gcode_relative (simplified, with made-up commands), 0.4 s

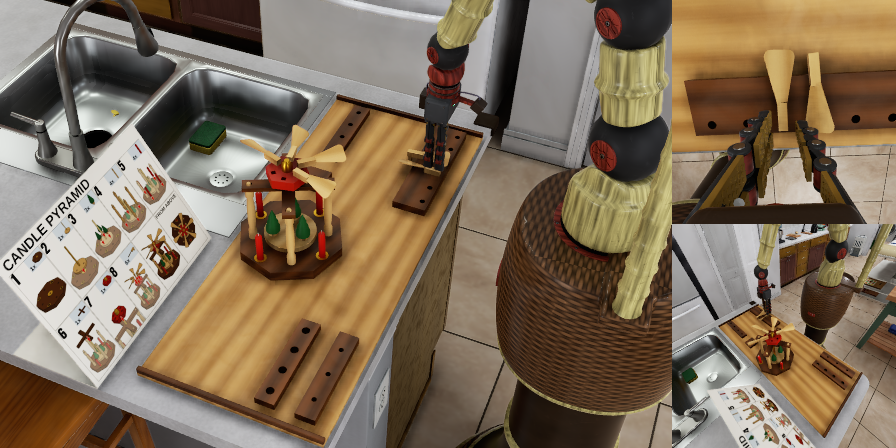R 406 -269 79, 0 1 -100, -8 -100 -1, 26. Base. Camera 94 1247 1385, 24 -67 -70, -94 -34 0

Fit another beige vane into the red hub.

G91 G1 X1.6 Y1.0 Z-26.2 A-0.1 B-0.2 C0.2 S25.9
